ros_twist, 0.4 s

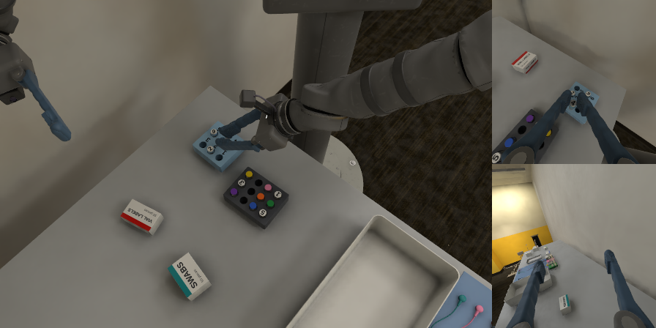R 489 -493 363, 91 41 -7, 41 -91 -7, 124. L 310 -239 97, -17 -74 -65, -97 23 0, 12. Camera 737 -156 790, -47 -5 -88, -1 100 -5

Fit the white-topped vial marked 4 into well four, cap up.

right_twist: {linear: {x: 0.000, y: 0.000, z: 0.000}, angular: {x: 0.00, y: 0.00, z: 0.00}}
right_gripper: {position: 0.124}
left_twist: {linear: {x: -0.021, y: 0.000, z: -0.014}, angular: {x: 0.00, y: 0.00, z: -0.01}}
left_gripper: {position: 0.000}
